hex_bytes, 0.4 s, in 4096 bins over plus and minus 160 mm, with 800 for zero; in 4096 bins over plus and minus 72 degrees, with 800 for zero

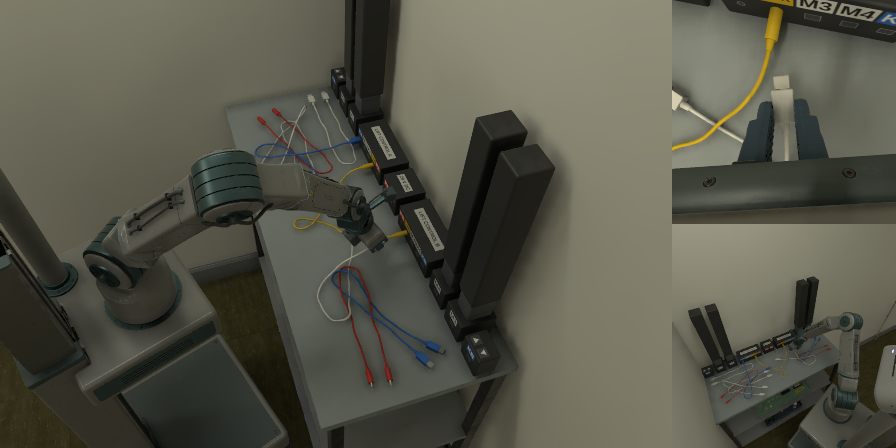R 92 1105 827, 34 91 24, 56 1 -83, 17. Base. Camera 1168, 0 78 62, 100 0 0

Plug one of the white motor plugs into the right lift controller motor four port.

868A008E675C81B977FFF800800800
